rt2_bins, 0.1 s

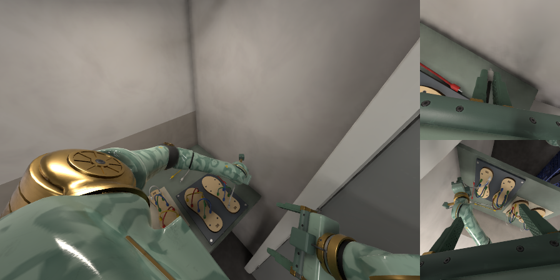R 310 37 305, 18 63 -76, -83 -32 -46, 100. L 531 281 71, 53 19 -83, 27 -96 -5, 11. Base. Head 46 39. Camera 91 62 707, 54 56 -63, 72 -70 0

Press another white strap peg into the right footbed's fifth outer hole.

0 128 128 128 128 128 128 23 121 121 132 137 140 109 255 128 128 128 128 128
